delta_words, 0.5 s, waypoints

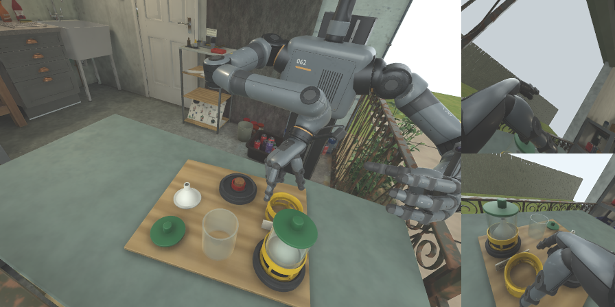R 179 395 386, 14 93 -34, -94 3 -33, 66, tips 16 -10 123, 29 103 125, 6 44 75, -13 40 66. L 282 214 259, -95 1 31, 29 39 87, 96, tips 17 13 122, 29 -106 124, 6 -107 125, -18 -107 121. Camera 1286, 6 60 80, 100 -9 0

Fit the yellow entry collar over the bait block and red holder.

R right 3 down 7 near 4 ccw 1 open 1t500500500i499500500m500500500r500500500 L right 0 tipaway 0
